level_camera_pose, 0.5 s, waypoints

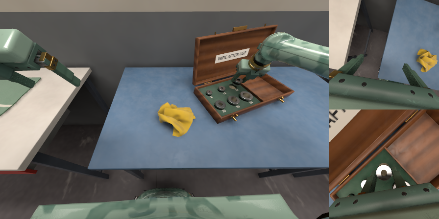R 384 360 466, 6 93 36, 99 0 -15, 41. L -292 182 228, -1 94 34, 100 0 4, 110. Base. Camera 444, 0 80 60, 100 0 0
R596590366506593536599500485041 L427545307499594534600500504110 B500500500

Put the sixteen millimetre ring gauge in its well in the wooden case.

R596592367506593537599500485031 L427545307499594534600500503110 B500501500
